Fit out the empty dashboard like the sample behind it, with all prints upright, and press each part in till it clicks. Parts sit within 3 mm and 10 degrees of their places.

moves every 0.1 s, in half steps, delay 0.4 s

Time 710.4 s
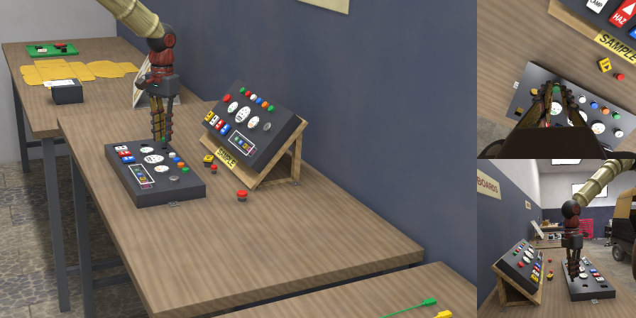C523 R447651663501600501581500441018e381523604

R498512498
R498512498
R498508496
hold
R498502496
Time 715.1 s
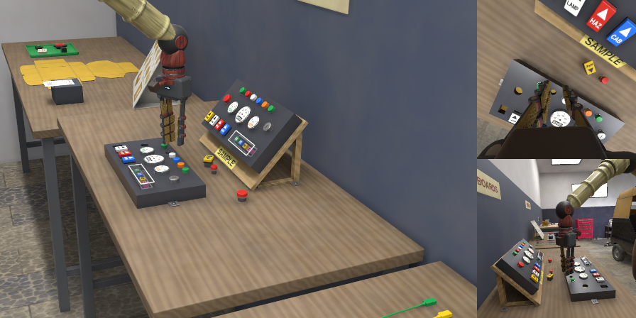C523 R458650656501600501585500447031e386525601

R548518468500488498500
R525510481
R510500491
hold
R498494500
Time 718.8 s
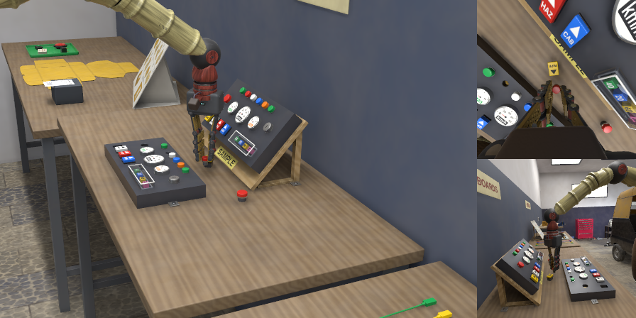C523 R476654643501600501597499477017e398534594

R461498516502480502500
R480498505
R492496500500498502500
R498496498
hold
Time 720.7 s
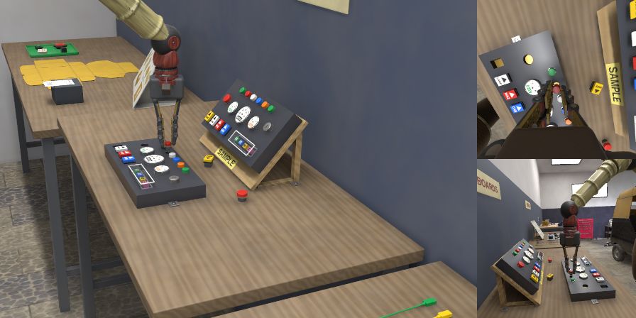C523 R451650654500600501599499515017e383521599

R498512498
R498514496
R498510496
hold
hold
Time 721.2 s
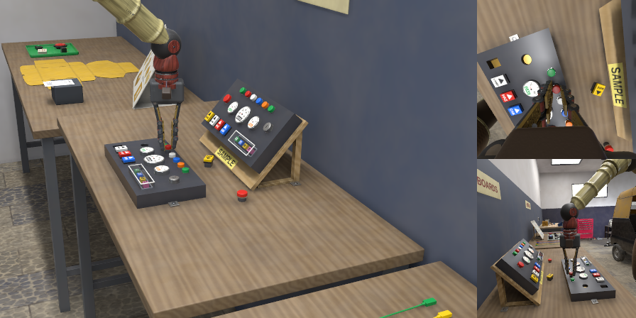C523 R451653654500600501599499515017e384522599

R498512498
R498520498
R498528498
R498534496
R498534496
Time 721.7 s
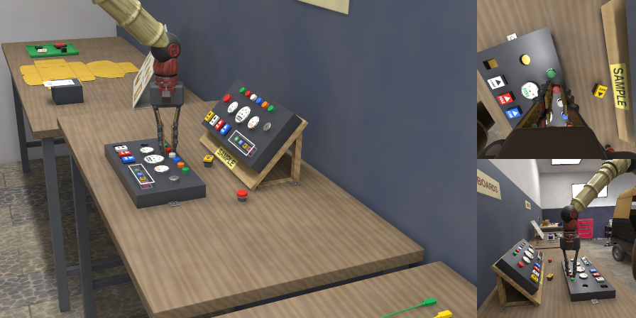C523 R451655654501600501599499515017e384523600

hold
hold
R498516496
R498498496
R498492496
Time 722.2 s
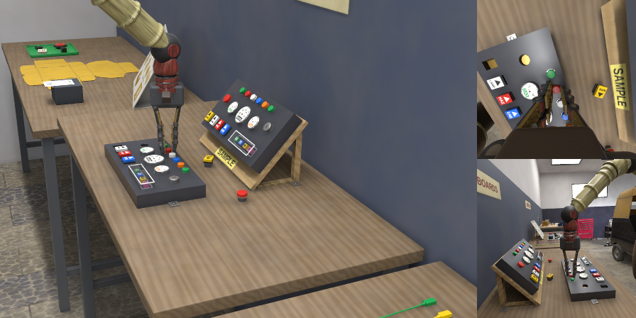C523 R451655654501600501599499515017e385525601

R498490496
hold
R498488496
hold
hold
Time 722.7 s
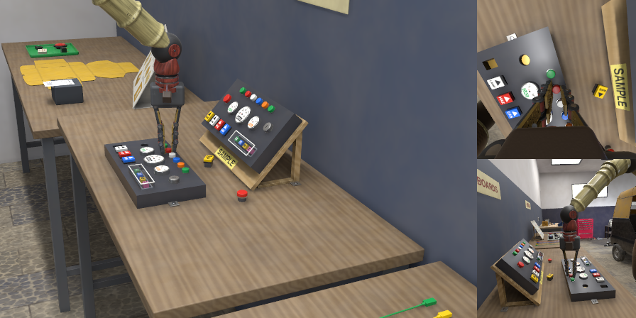C523 R451655654500600501599500515017e385524600

R498492496500500500510
R498496496500500500507
hold
hold
hold
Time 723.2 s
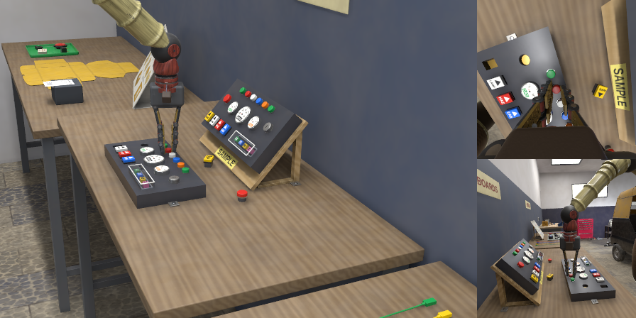C523 R451655654501600501599499515017e384523600

hold
hold
hold
hold
R498484498
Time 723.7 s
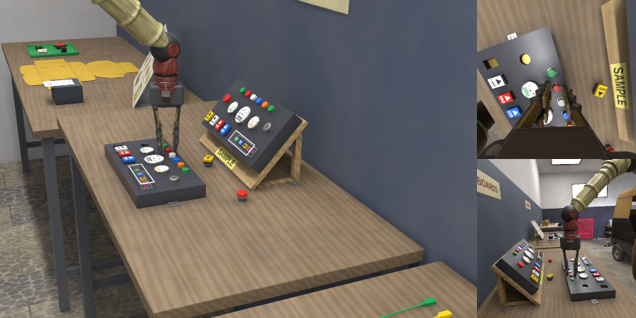C523 R451655654501600501599499515025e384523600

R500474496500500500514
R506468492
R515472481500504500500
R538482456500512500500
R562492429500518500500
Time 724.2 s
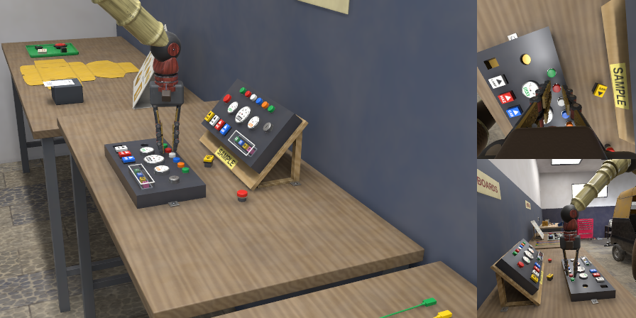C523 R451654654501600501599499515025e384523600

R581498410500522500500
R589498402500526500500
R591498400500526500500
R589496402500526500500
R589496402500526498500
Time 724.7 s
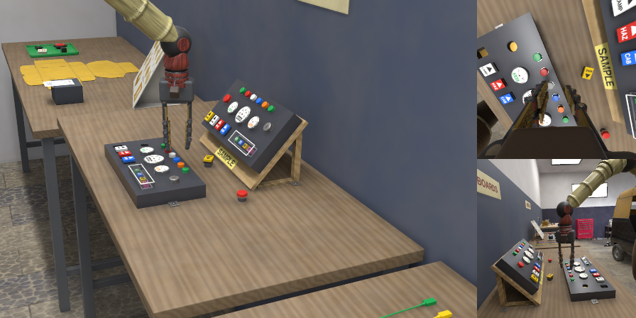C523 R461649643501600501600499505039e387521594

R587500402500526498500
R583510408498524498500
R574520418498522498500
R557524435498518498500
R540520454500514498500
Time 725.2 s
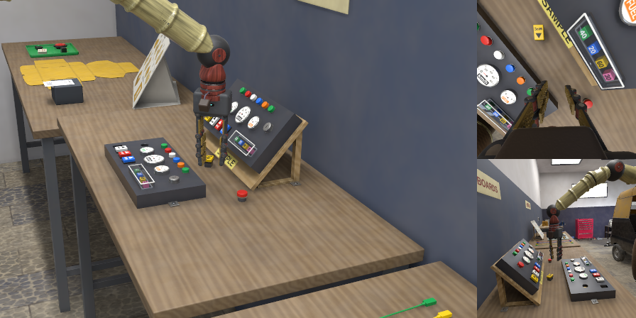C523 R486650617500600501598500481039e400527582

R521510475
R509500488498502498500
R500496496498502498500
R498496500
hold
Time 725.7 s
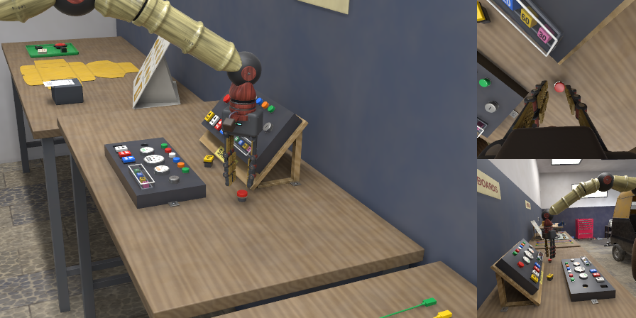C523 R503655599500600501593500464039e411539572

hold
hold
hold
R494496504
hold
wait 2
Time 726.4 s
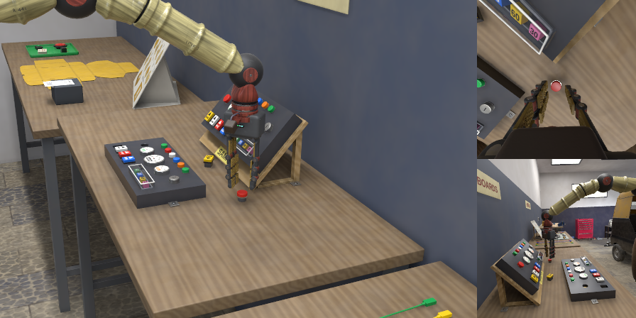C523 R504656598501600501593499463039e412540572

R496504498
R494514498
R494520498
R496516500500500500484
R498510500
R498504500
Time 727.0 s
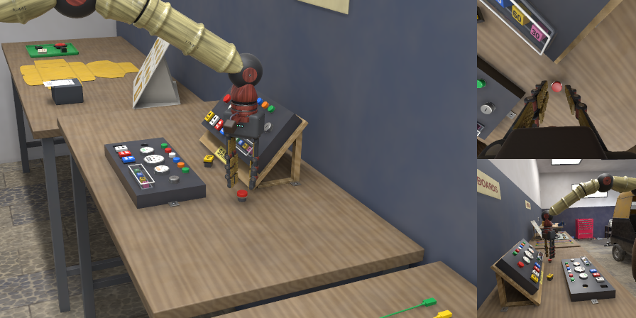C523 R504656598501600501593499463039e412540572

hold
R496498500
R496498500500500500467
hold
hold
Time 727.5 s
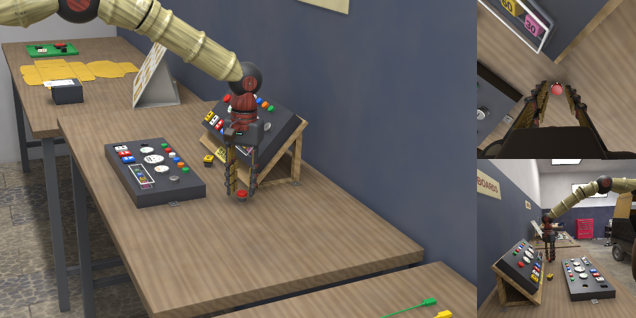C523 R504661598501600501593500463038e413543572

hold
hold
hold
hold
hold
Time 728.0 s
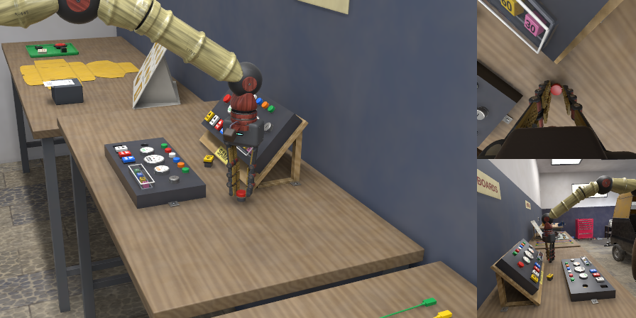C523 R503661598501600501593500463026e413543572

R494486502
R488472509
R468444530500502498500
R443422553500506500500
R422424574500508500500
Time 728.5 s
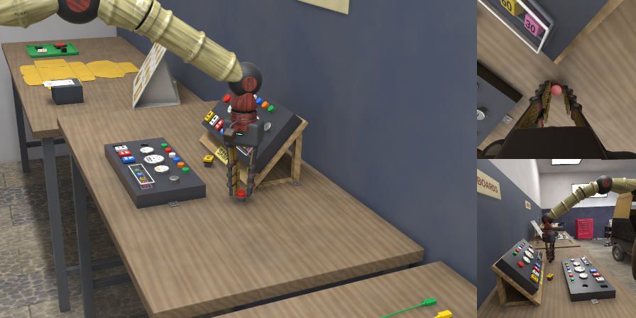C523 R503661598501600501593500463025e413543572

R407448587500508502500
R403476591500510502500
R407490593500510502500
R405498593500510502500
R405496593502510502500
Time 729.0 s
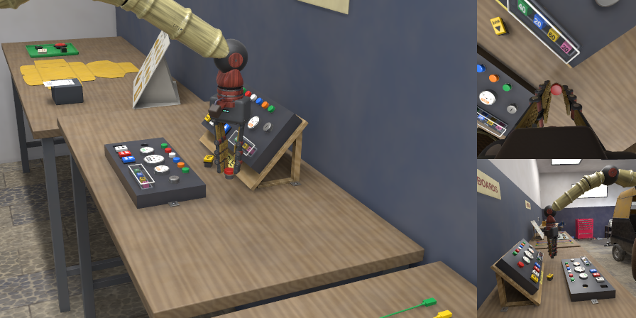C523 R493648609502600501592499460025e404529576

R403496593502510502500
R403496593502510500500
R403498591500510500500
R405498591500510502500
R414506586502508502500
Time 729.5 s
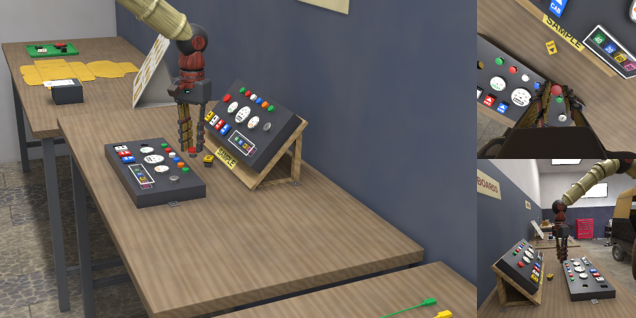C523 R468645634501600500588499452025e390520588

R422514578502508502500
R437520561502506502500
R454518542502504500500
R475510523502504500500
R490502507
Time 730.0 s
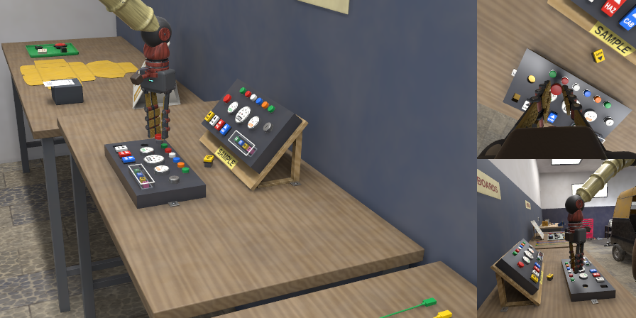C523 R443646658501600500583499444025e377517600

R496496500
R498496498
hold
hold
hold
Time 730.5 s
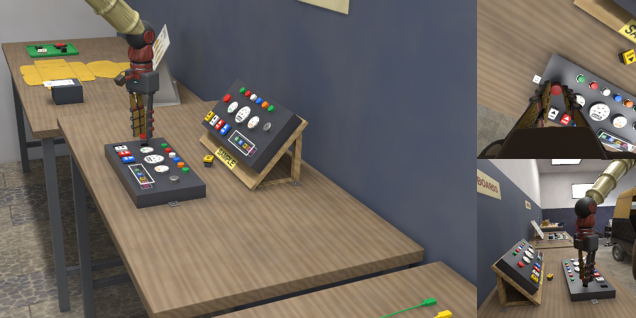C523 R432650669501600501580500440025e373518606

hold
R502498494
hold
R502498494
hold
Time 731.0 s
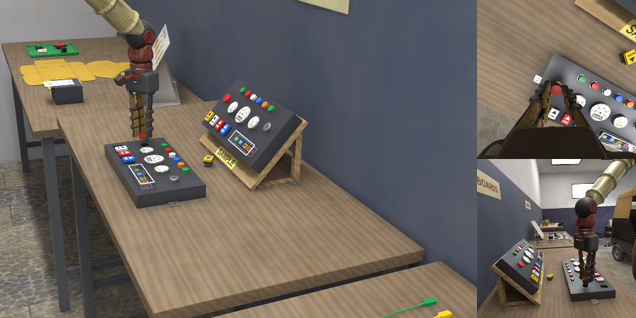C523 R432650669501600501580500441025e373518606

hold
R500500496
R500504496
R498508496
R498508498
R500510498
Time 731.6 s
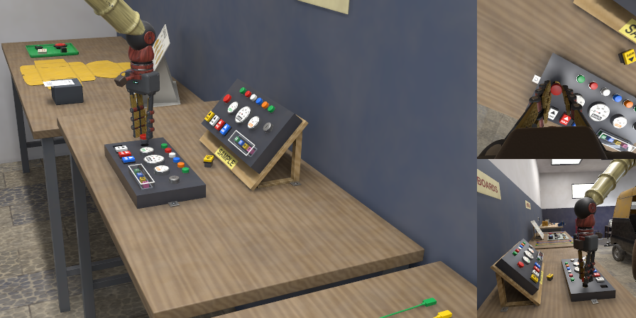C523 R432650669501600501580500441025e373519606

R500510498
R500512496
R500508496
hold
hold
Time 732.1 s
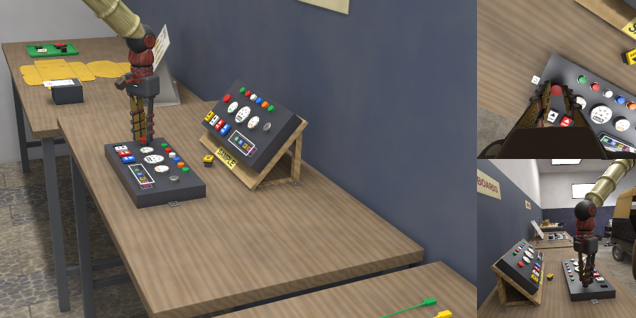C523 R432653669501600501580500441025e374520607

R500512496
R500520496
R500528496
R500534496
hold
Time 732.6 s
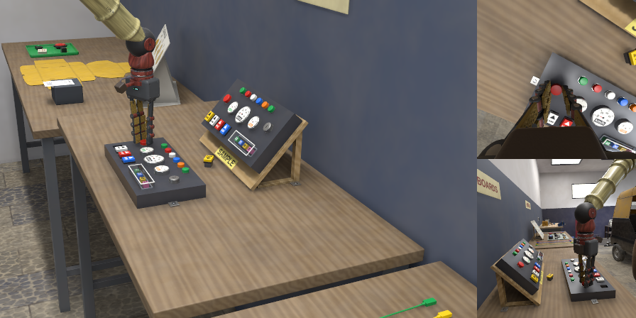C523 R432655669501600501580500441025e375521607

hold
hold
R500514496
R500498496
R500492496
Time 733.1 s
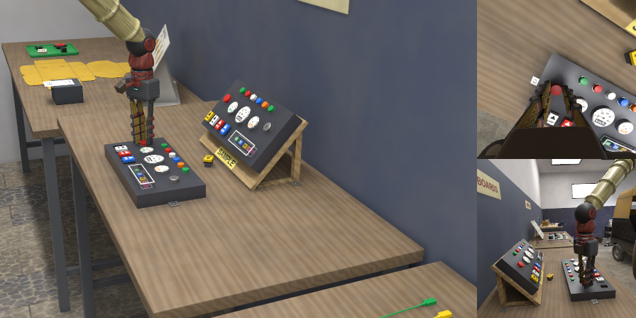C523 R432655669501600501580500441025e375523608

R500490496
hold
hold
hold
R500492496500500500510
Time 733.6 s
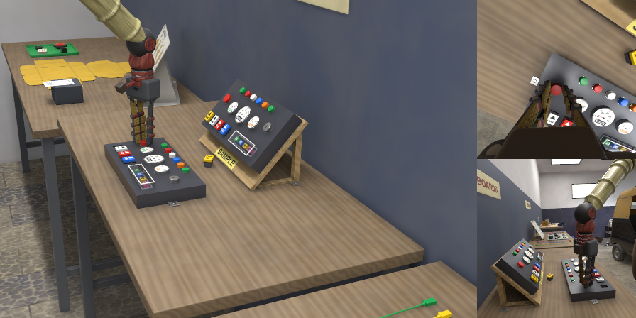C523 R432655669500600501580500441025e375522607

R500496496500500500508
hold
hold
hold
hold
